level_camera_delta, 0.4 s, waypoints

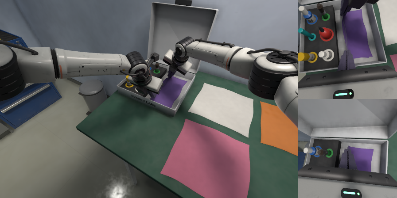R 125 447 626, -6 86 51, 81 34 -48, 2. L 21 445 459, 24 89 40, 86 -1 -50, 2. Base. Head -5 46. Camera 481, 0 72 70, 100 0 0

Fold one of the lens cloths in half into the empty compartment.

R496502503501500501501 L495503503500500500501 B500500500 E501500
